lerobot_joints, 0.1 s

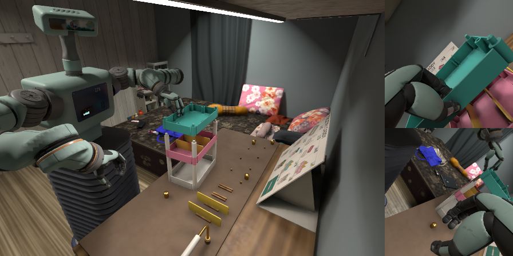R joints 64 87 -52 96 161 -89 -46, 448 -307 1034, 0 9 -100, -3 100 9, 30, tips 13 18 104, 18 61 105, 4 61 105. L joints 83 51 -59 130 75 -112 118, 481 58 1081, 33 -5 -94, -93 15 -34, 0, tips 13 -35 103, 18 -44 105, 4 -45 105. Torso joints 249. Base. Camera 786 -606 1374, -31 84 -44, 94 33 -2
{"right_j1.pos": 63.5, "right_j2.pos": 86.9, "right_j3.pos": -52.4, "right_j4.pos": 95.8, "right_j5.pos": 161.0, "right_j6.pos": -89.2, "right_j7.pos": -46.3, "right_grip.pos": 37, "right_thumb_x.pos": 12.5, "right_thumb_y.pos": 18.1, "right_thumb_z.pos": 104.3, "right_index_x.pos": 17.5, "right_index_y.pos": 61.0, "right_index_z.pos": 105.1, "right_middle_x.pos": 3.9, "right_middle_y.pos": 60.8, "right_middle_z.pos": 104.8, "left_j1.pos": 83.2, "left_j2.pos": 50.9, "left_j3.pos": -59.0, "left_j4.pos": 130.0, "left_j5.pos": 74.5, "left_j6.pos": -112.2, "left_j7.pos": 118.4, "left_grip.pos": 0, "left_thumb_x.pos": 13.2, "left_thumb_y.pos": -35.2, "left_thumb_z.pos": 103.3, "left_index_x.pos": 17.9, "left_index_y.pos": -43.7, "left_index_z.pos": 105.2, "left_middle_x.pos": 4.3, "left_middle_y.pos": -44.5, "left_middle_z.pos": 104.8, "t1.pos": 248.6, "forward.pos": 0.0, "left.pos": 0.0, "turn_left.pos": 0.0}

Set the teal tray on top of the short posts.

{"right_j1.pos": 63.5, "right_j2.pos": 86.9, "right_j3.pos": -52.4, "right_j4.pos": 95.8, "right_j5.pos": 161.0, "right_j6.pos": -89.2, "right_j7.pos": -46.3, "right_grip.pos": 38, "right_thumb_x.pos": 12.6, "right_thumb_y.pos": 18.0, "right_thumb_z.pos": 104.3, "right_index_x.pos": 17.5, "right_index_y.pos": 61.0, "right_index_z.pos": 105.2, "right_middle_x.pos": 4.0, "right_middle_y.pos": 61.1, "right_middle_z.pos": 104.6, "left_j1.pos": 82.2, "left_j2.pos": 50.2, "left_j3.pos": -60.2, "left_j4.pos": 130.5, "left_j5.pos": 72.0, "left_j6.pos": -113.2, "left_j7.pos": 119.8, "left_grip.pos": 0, "left_thumb_x.pos": 20.0, "left_thumb_y.pos": -72.2, "left_thumb_z.pos": 76.3, "left_index_x.pos": 15.1, "left_index_y.pos": -14.5, "left_index_z.pos": 85.5, "left_middle_x.pos": 4.1, "left_middle_y.pos": -28.5, "left_middle_z.pos": 94.8, "t1.pos": 248.5, "forward.pos": 0.1, "left.pos": 0.1, "turn_left.pos": 0.0}
